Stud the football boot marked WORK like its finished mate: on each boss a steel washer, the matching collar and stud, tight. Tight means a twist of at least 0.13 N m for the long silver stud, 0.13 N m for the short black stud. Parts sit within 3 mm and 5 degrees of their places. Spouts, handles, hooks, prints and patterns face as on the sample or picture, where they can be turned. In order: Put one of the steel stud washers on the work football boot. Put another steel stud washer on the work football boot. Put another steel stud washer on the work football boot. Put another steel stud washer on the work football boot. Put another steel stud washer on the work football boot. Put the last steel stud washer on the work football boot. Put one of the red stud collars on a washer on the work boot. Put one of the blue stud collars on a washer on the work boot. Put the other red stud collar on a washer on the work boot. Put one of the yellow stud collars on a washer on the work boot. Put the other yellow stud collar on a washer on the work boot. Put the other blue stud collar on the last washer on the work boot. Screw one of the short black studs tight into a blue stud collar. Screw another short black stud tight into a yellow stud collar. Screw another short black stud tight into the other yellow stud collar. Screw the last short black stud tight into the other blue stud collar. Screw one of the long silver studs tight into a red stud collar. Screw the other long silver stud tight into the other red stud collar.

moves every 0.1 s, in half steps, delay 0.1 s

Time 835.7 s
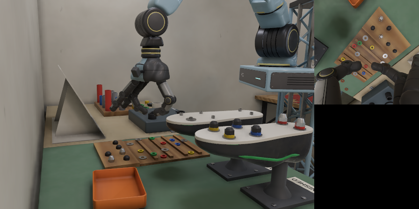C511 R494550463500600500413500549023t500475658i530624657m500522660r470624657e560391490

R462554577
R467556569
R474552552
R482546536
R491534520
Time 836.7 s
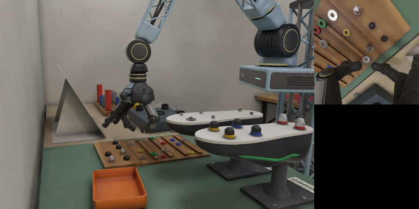C511 R485568482500600500413500549023t500475658i530624657m500522660r470624657e544401495

R500514500
R500528500
R500534500
R500526500
R502520501
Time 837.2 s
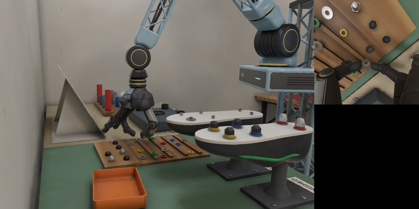C511 R485574482500600500413500549023t500475658i530624657m500522660r470624657e541405494

R500514500
hold
hold
Rt500502500m500498500
Rt500505500m500495500
Rm500495500
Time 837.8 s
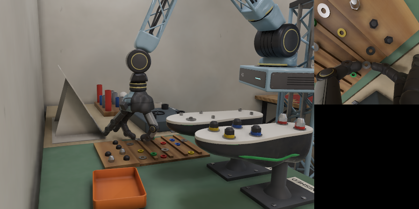C511 R485576482500600500413500549021t500477658i530624657m500521661r470624657e540406494

Rt500504500m500500499
Rt500504500m500501499
Rt500499499m500496498
R501498503t500500499i500495504m500493498r500495504
R499488502t500499499i500493506m500494498r500493506
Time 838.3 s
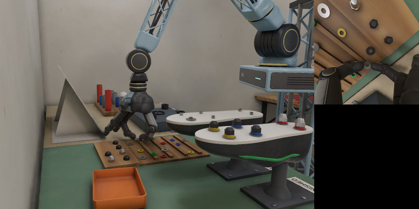C511 R485576482500600500413500549017t500480658i530624657m500521660r470624657e540406494

R503472499i500493506r500493506
R507452488i500492506m500497499r500492506
R513438473i500495504r500495504
R524430451
R534426434t500502499i500497502r500497502
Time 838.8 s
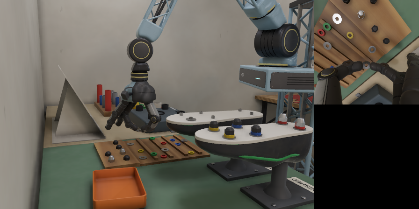C511 R487563477500600500413500549016t500478658i530614666m500518660r470614666e549397493

R541430422i500499501r500499501
R543434418
R545440415
R544444412i500503498m500497499r500503498
R544446412t500503499
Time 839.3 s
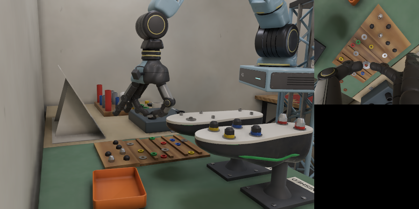C511 R497548457500600500413500549016t500479658i530614666m500518660r470614666e563390488

R545448410i500501499m500496499r500501499
R548452410m500496498
R547454411
R543460418
R538466427t500502499m500496498
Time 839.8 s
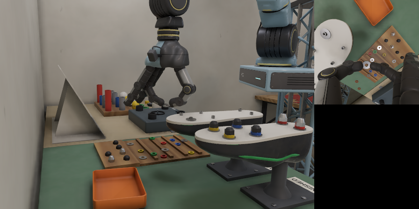C511 R510534432500600500413500549016t500479658i530612668m500519661r470612668e579385480

R531476439
R524486451i500504497r500504497
R516496468
R511502481
R505502491
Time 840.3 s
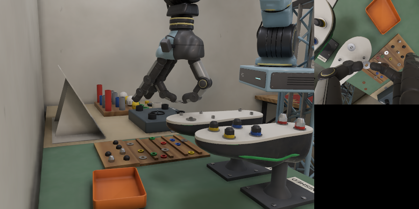C511 R516531420500600500413500549016t500479658i530613667m500518661r470613667e583385476

hold
R500500500
hold
R500502500i500503497r500503497
R500512496
R502522492
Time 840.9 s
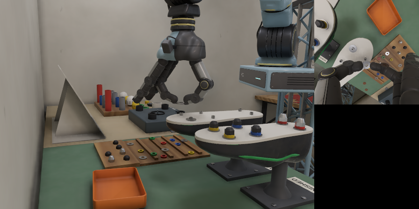C511 R516531420500600500413500549016t500479658i530613667m500519661r470613667e583386476

R501524494
R501520498
R500516500
R500512500
R500508500
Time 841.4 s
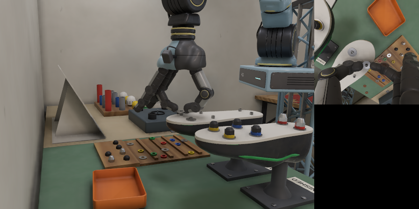C511 R516537418500600500413500549016t500479658i530611668m500518661r470611668e581388473

R501504503
R500502500
R500502500
hold
hold
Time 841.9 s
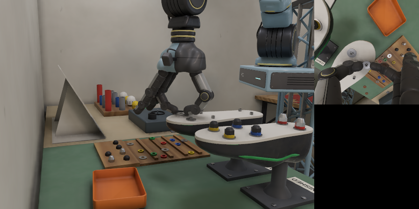C511 R516538418500600500413500549016t500479658i530611668m500519661r470611668e580389473

R500502500
R502506501i500505496m500498499r500505497
Rt500501500i500502499m500499500r500502499
R499502502t500499500i500501500m500501500r500499500
hold
Rt500498500m500502500r500497502
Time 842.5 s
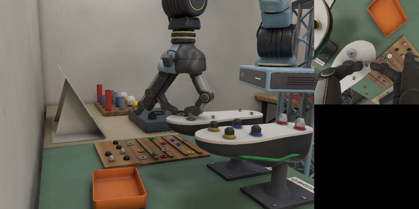C511 R516539419500600500413500549017t500478658i530612668m500518660r470611668e580389472

Rt500498500r500501500
Rt500497500m500504501
Rt500496500m500504501
Rm500504501
Rm500504501
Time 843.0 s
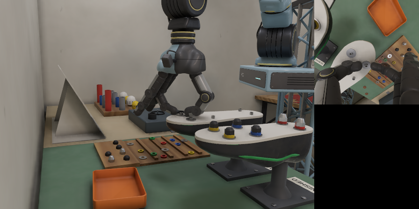C511 R516539419500600500413500549022t500475658i530610669m500521660r470612668e580389472

R500498500t500500501
R499486502500502500500t500501500
R499472506500506500500m500502501
R495464529500506500500i500506495m500499500r500505496
R489468556500506500500i500507494r500509493
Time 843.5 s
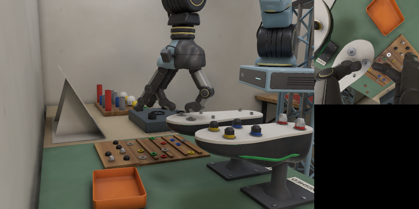C511 R516534421500600500414500552026t500475658i530611668m500524661r470612667e582386475

R480492583500508500500i500506496m500498499r500509493
R476518594500508500500i500513489r500508493
R477544593501508498500i500511491r500505495
R479558585501508498500i500508493r500504496
R482574575500508500500i500504497
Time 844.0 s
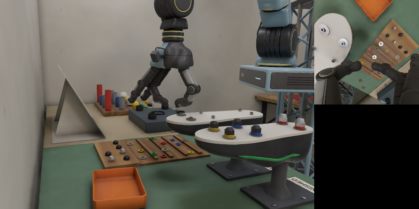C511 R511538441500600500418500557024t500475658i530622660m500522660r470620661e579384482

R485582565500508500500i500502498
R489588551500508500500
R492586537502508501500i500501499
R494576522501506503500i500504496
R498560511499506502500
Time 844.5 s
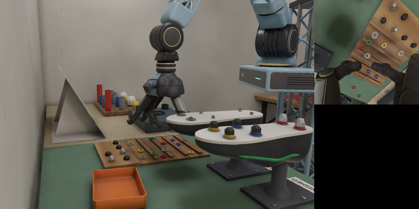C511 R508562455500600500422500563024t500475658i530622659m500522660r470620661e563394480

R500542504500508500500i500503497
R501526503500506500500i500504497
R501512498
Ri500502498
hold
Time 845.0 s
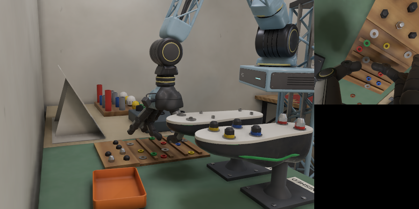C511 R508569456500600500425500566024t500475658i530625656m500522660r470620661e559398478

R500498500
hold
R500500500500502500500
R500508500
R502520501
R502528501
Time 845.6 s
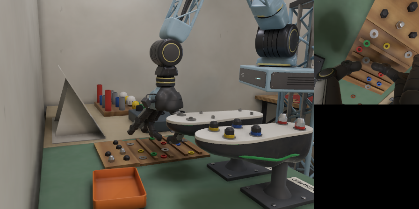C511 R508570456500600500425500567024t500475658i530625657m500522660r470620661e558399477

R502528501
R500524500
R499518502
R499510502
hold
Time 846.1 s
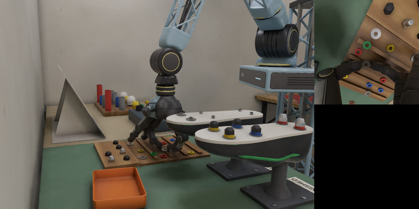C511 R508576456500600500425500566024t500475658i530625657m500522660r470620661e555403476

hold
Rt500502500m500498500
Rt500505500m500495500
hold
Rt500504500m500495500
Rt500499500m500499500
R500500500t500501499i500496503m500496498r500502498
R500498500i500493506r500499501
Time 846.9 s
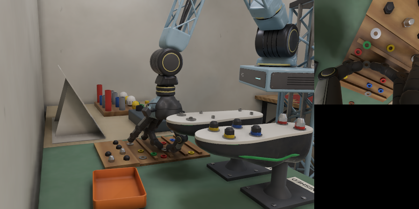C511 R508576456500600500425500567017t500478658i530625657m500519661r470620661e555403476

R500486500t500502499i500493506m500495498r500497502
R501470498i500492506r500497502
R505448496i500492506r500497502
R508428491t500503498i500492506r500494504
R515410481i500492505r500493505
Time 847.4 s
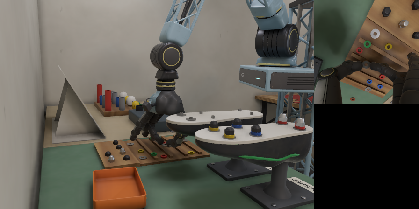C511 R508568455500600500425500567017t500478658i530613666m500518660r470615665e562396478

R522400469
R530400460r500495503
R535404451i500498501
R542410443
R546420436r500498501
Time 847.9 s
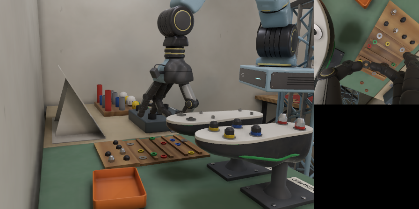C511 R515543445500600500425500567017t500478658i530606670m500518661r470607670e581383482

R547436435
R547454435
R542476443
R535492456
R522502469
